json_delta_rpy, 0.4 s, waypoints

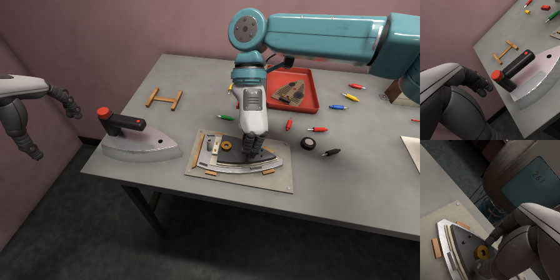R 473 -122 853, 0 -1 -100, -99 13 0, 15, tips 15 26 124, 15 68 126, 6 44 74. L 480 244 938, 0 0 -100, -96 29 0, 84, tips 15 3 124, 24 -96 125, 7 -97 125. Base. Camera 213 -8 1204, 63 -7 -77, -10 -99 0

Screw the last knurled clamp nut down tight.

{"right": {"position": {"x": 0.0, "y": 0.2, "z": -3.9}, "rotation": {"roll": -0.3, "pitch": -0.3, "yaw": -0.2}, "grip": 0.08, "thumb": {"thumb_x": 0.0, "thumb_y": 5.0, "thumb_z": 0.0}, "index": {"index_x": 0.0, "index_y": -7.4, "index_z": 0.0}, "middle": {"middle_x": -0.2, "middle_y": 0.1, "middle_z": -0.1}}, "left": {"position": {"x": -0.1, "y": 0.2, "z": 0.0}, "rotation": {"roll": -0.6, "pitch": -0.4, "yaw": 0.1}, "thumb": {"thumb_x": -0.2, "thumb_y": 0.5, "thumb_z": 0.1}, "index": {"index_x": 0.0, "index_y": -1.0, "index_z": 0.3}, "middle": {"middle_x": -0.1, "middle_y": -0.2, "middle_z": -0.4}}, "base": {"forward": -0.4, "left": -0.3, "turn_left": 0.0}}
